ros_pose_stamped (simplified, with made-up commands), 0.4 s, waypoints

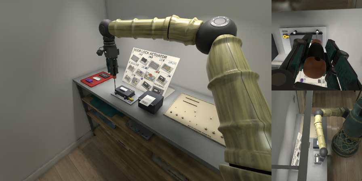R 821 12 202, 0 -1 -100, 93 37 0, 30. Base. Camera 138 -16 491, 82 -14 -55, -17 -98 0
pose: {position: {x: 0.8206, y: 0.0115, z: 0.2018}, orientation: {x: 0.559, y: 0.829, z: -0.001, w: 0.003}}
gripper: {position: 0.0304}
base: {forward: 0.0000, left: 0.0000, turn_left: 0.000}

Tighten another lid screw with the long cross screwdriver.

pose: {position: {x: 0.8213, y: 0.0091, z: 0.2008}, orientation: {x: 0.164, y: 0.986, z: -0.004, w: 0.004}}
gripper: {position: 0.0003}
